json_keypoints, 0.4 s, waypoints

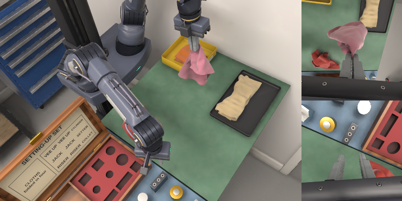R 609 -322 182, 0 0 -100, -87 -50 0, 30. L 524 38 387, 14 0 -99, 99 0 14, 3. Camera 889 -548 1091, -41 38 -83, 78 62 -10
{"right": {"points": [609.2, -322.2, 302.0, 630.6, -310.0, 181.9, 587.5, -334.9, 182.0]}, "left": {"points": [507.6, 37.9, 505.5, 535.5, 38.1, 388.3, 513.1, 38.0, 385.1]}}

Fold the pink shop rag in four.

{"right": {"points": [609.3, -322.2, 301.9, 630.7, -310.0, 181.9, 587.6, -335.0, 182.0]}, "left": {"points": [506.7, 38.8, 505.9, 534.8, 39.0, 388.7, 512.1, 38.9, 385.5]}}
